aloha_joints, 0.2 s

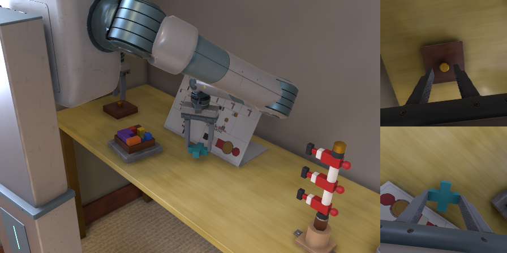R joints 56 33 -90 108 -123 82 56, 486 -127 62, 0 0 -100, -36 93 0, 73. L joints 73 53 -105 90 79 -62 31, 584 396 84, 0 0 -100, -16 -99 0, 48. Torso joints 842. Base. Camera -528 -828 813, 71 52 -48, 60 -80 3
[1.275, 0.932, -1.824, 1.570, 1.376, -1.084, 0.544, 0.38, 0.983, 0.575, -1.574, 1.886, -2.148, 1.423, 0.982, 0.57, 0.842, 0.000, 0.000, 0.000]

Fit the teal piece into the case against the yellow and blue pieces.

[1.275, 0.932, -1.824, 1.570, 1.376, -1.083, 0.543, 0.38, 1.044, 0.554, -1.532, 1.989, -2.081, 1.531, 1.150, 0.49, 0.843, 0.000, 0.000, 0.000]
